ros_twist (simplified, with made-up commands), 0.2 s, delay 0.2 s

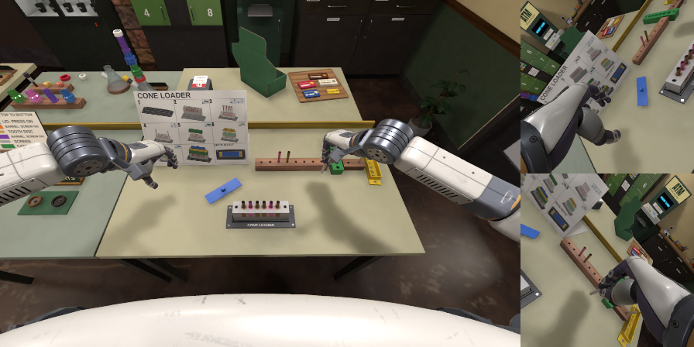R 536 -207 188, 5 2 -100, 93 35 6, 0, tips 15 40 125, 24 50 126, 6 52 126, -10 41 61, -22 40 55. L 464 268 216, 0 0 -100, -91 41 0, 59, tips 15 -9 124, 24 -84 126, 6 -84 125, -10 -40 66, -22 -39 60. Base. Head 0 55. Camera 122 0 707, 57 0 -82, 0 -100 0

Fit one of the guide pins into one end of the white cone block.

right_twist: {linear: {x: -0.142, y: 0.180, z: -0.006}, angular: {x: 0.00, y: 0.00, z: 0.00}}
right_gripper: {position: 0.000}
right_thumb: {thumb_x: 0.000, thumb_y: 0.000, thumb_z: 0.000}
right_index: {index_x: 0.000, index_y: 0.000, index_z: 0.000}
right_middle: {middle_x: 0.000, middle_y: 0.000, middle_z: 0.000}
right_ring: {ring_x: -0.001, ring_y: 0.006, ring_z: -0.006}
right_little: {little_x: -0.002, little_y: 0.000, little_z: -0.005}
left_twist: {linear: {x: 0.000, y: 0.000, z: 0.000}, angular: {x: 0.00, y: 0.00, z: 0.00}}
left_gripper: {position: 0.060}
left_thumb: {thumb_x: 0.000, thumb_y: 0.000, thumb_z: 0.000}
left_index: {index_x: 0.000, index_y: 0.000, index_z: 0.000}
left_middle: {middle_x: 0.000, middle_y: 0.000, middle_z: 0.000}
left_ring: {ring_x: 0.000, ring_y: 0.000, ring_z: 0.000}
left_little: {little_x: 0.000, little_y: 0.000, little_z: 0.000}
cmd_vel: {linear: {x: 0.000, y: 0.000}, angular: {z: 0.00}}
head: {pan: 0.00, tilt: 0.00}
